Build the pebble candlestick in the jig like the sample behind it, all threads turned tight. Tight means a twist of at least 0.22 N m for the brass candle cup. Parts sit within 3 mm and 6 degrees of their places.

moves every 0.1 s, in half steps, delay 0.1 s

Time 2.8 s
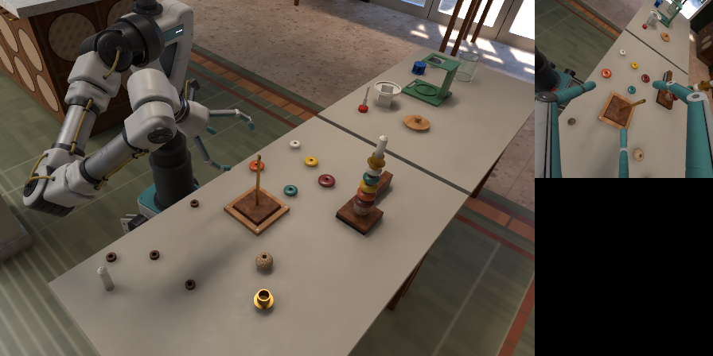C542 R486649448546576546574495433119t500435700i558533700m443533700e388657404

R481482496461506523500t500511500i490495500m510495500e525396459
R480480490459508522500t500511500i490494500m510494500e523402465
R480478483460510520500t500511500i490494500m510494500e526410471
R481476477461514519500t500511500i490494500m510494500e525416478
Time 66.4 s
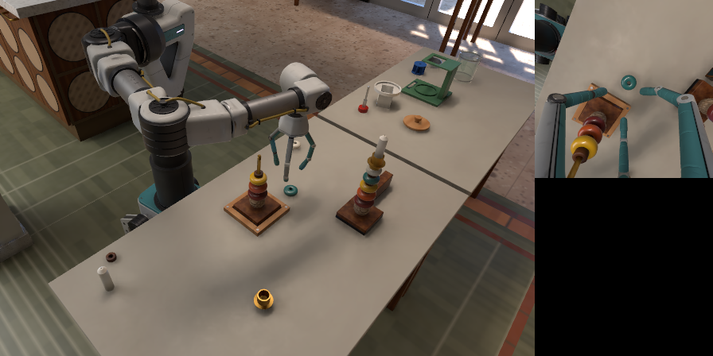C542 R529688465499600500577500437071t500457699i537521699m464521700e458611410

R518594517
R507572509
R501542503
hold
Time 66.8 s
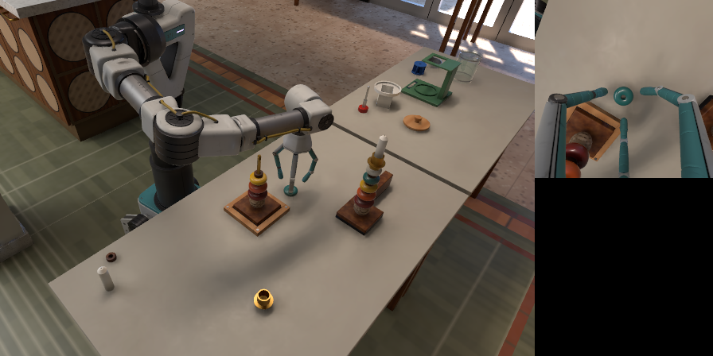C542 R532703467500600500580501439071t500458700i537521699m464521700e462620414

hold
hold
hold
R499508502t500505500i496498500m504497500
R499518502
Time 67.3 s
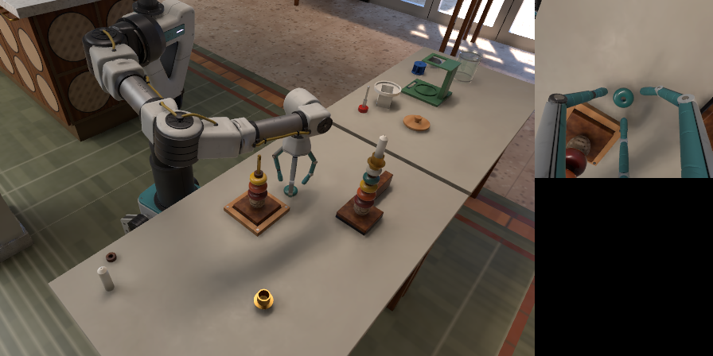C542 R532705467500600500580500439071t500458700i537521699m464521700e462621413

R499528502t500505500i496498500m504497500
R500530504t500505500i496498500m505498500
R500522504t500505500i496498500m505498500
R499514502t500505500i496498500m505498500
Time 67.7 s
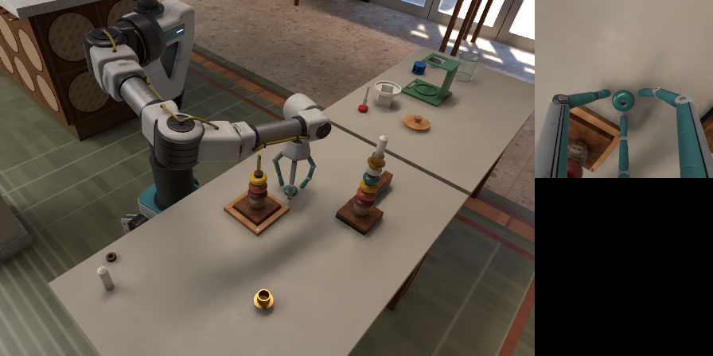C542 R532709467500600500580500439058t500465700i532518699m469518700e462623414

Rt500505500i496498500m505497500
R499500502t500505500i496498500m505497500
Rt500506500i496498500m505497500
Rt500505500i496498500m505497500
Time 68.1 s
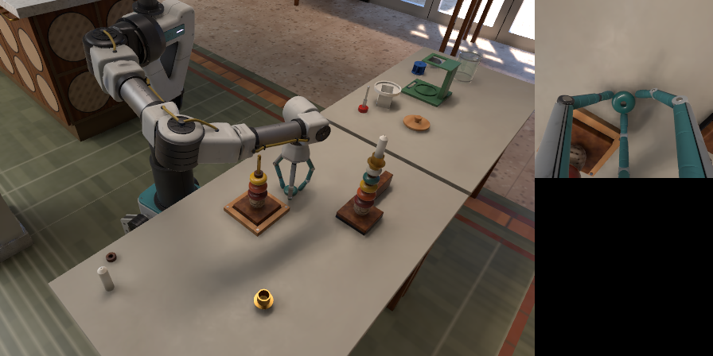C542 R532711467500600500580500439046t500472700i527516699m475514700e462624414

Rt500501500i496498500m501499500
Ri496498500
Rt500503499i498499500m503497499
R499494502t500508498i494496498m509494497
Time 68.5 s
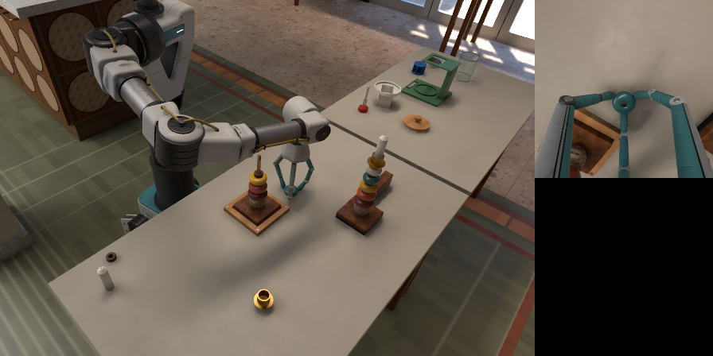C542 R532711467500600500580500439042t500473700i524514700m476514700e462624414

R499478502500502500500t500513497i489493497m515492496
R497456501500504500500t500513497i487492496m516491495
R488424493500508500500i487492496
R475402483500510500500t500508498i491494497m510492497
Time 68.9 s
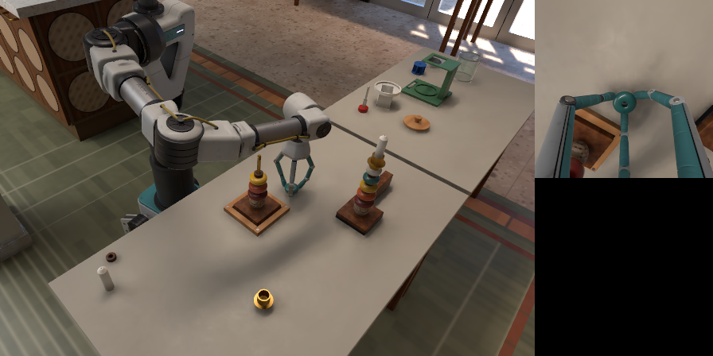C542 R532707467500600500579500438039t500475699i524514699m478514700e462623414

R464386474500512500500i490494497m511492497
R457380470499514502500t500510497i488493496m513491496e458438468
R454380468499514502500t500511497i487493496m514491496e454436468
R454378468499514502500t500512497i486492496m515490495
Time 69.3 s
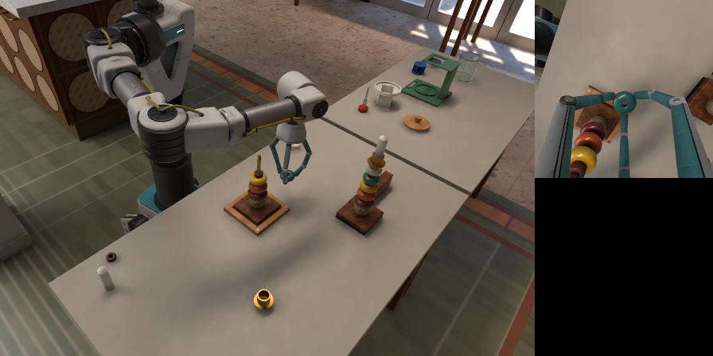C542 R526688463500600500574500433040t500475699i523514699m477514700e456614409

R454380468500514500500
R455380466499514502500t500511497
R455380466499512502500
R453382465499512502500
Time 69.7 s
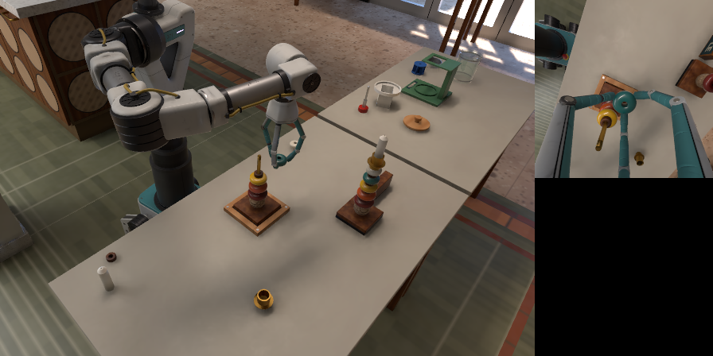C542 R518668456500600500568500427039t500475699i523514699m477514699e448604404

R443398459500514500500
R435422452500514500500
R443464459
R463500473499506502500
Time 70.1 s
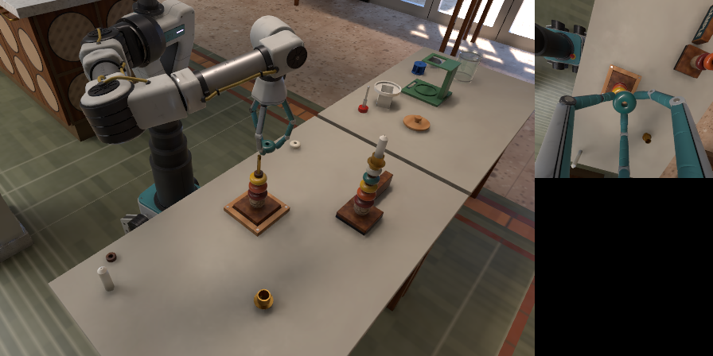C542 R509652449501600500562500422039t500475699i523514699m477514699e438597400

R483516490
hold
hold
R500498504
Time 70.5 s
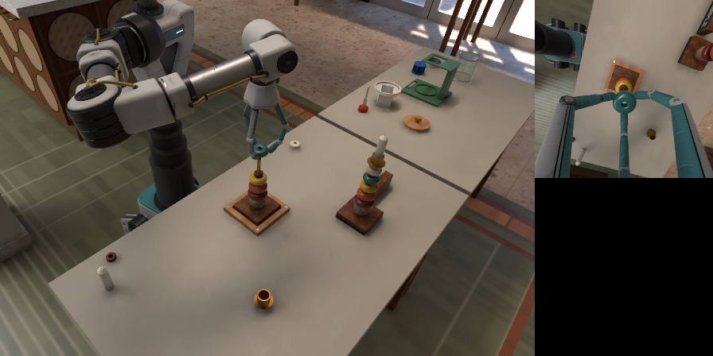C542 R505654446500600500561500421039t500475699i523514699m477514699e433598398

Rt500508498i491494497m510493497
hold
Rm511493497
Rt500509498i489493497m512492497
R498502503t500510498i487493497m514491496
R497508505t500511497i486492496m515490495
R497512505t500509498i488493497m513491496
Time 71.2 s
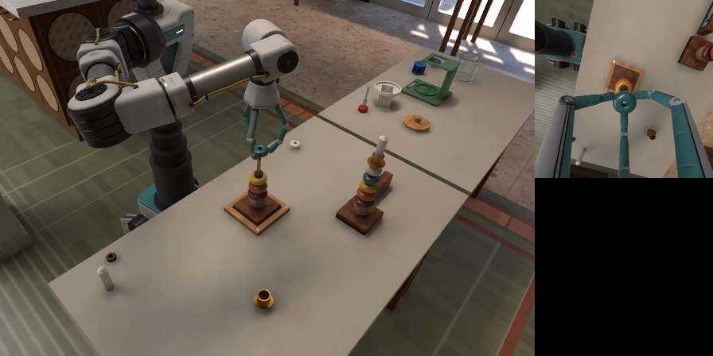C542 R505654446500600500561500421040t500475699i523514699m477514700e433598398

R500516504t500508498i491494497m511493497e490502497
R500526504e495510497
R500540504e491516495
R498558503i490494497m511492497
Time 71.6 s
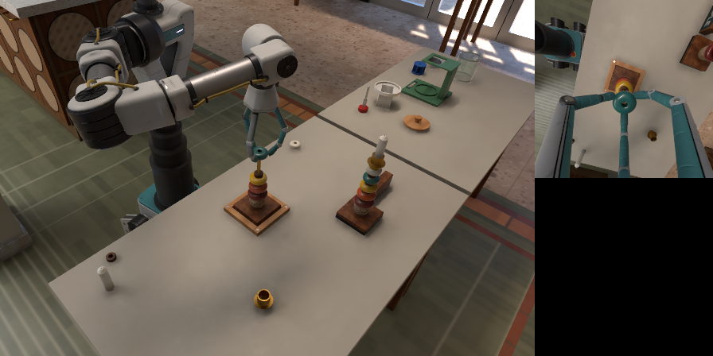C542 R505657446500600500561500421040t500475699i524514699m477514700e433598398

R499568502t500509498i488493497m513491496
R499564502t500511497i487492496m514491495
R498550503i486492496m515491495
R501526503
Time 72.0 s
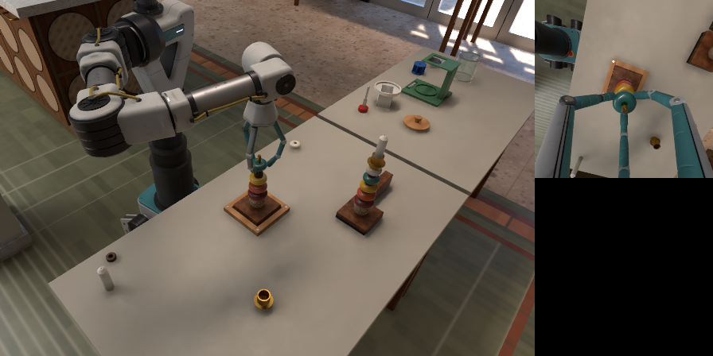C542 R505668447500600500561500421040t500475699i523514699m477514700e432603397

hold
R501500503
hold
hold
hold
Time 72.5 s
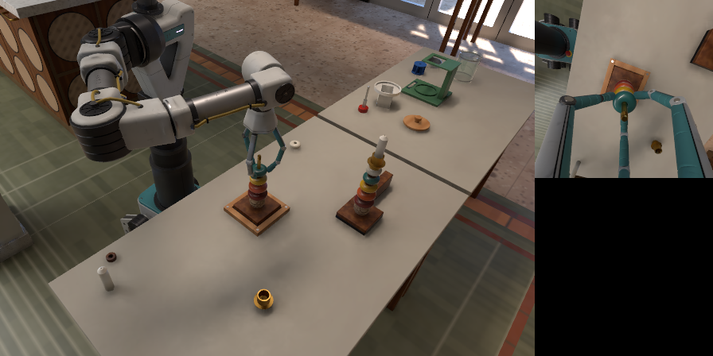C542 R505671447500600500561500421039t500475699i523514699m477514699e432605397

R499498502500496500500t500506499i493496498m507495498
R499494502500494500500t500501500i500500501m500500501
R498474499t500499500i501500500m499500500
R493454491t500498500i501501500m499501500
R481448458t500498499i502501499m499501499
